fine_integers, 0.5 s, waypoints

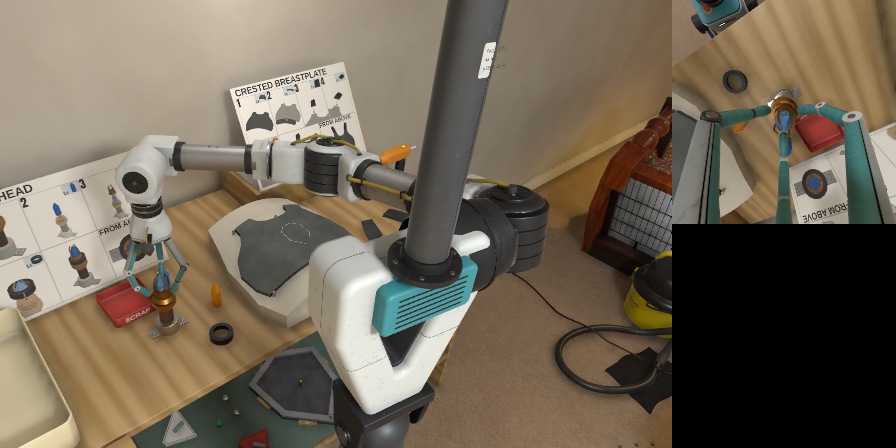R 550 201 937, 0 -1 -100, 75 67 -1, 47, tips 0 -29 199, 26 15 200, -26 15 200. Camera -388 365 1800, 67 -44 -60, -50 -86 7
54987,20111,93705,12841,28642,-144,4664,0,-2927,19941,2609,1489,19957,-2587,1491,19970

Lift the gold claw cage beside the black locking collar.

55005,20116,92591,12825,28610,-49,1861,0,-2173,19946,1663,972,19954,-1787,1056,19980
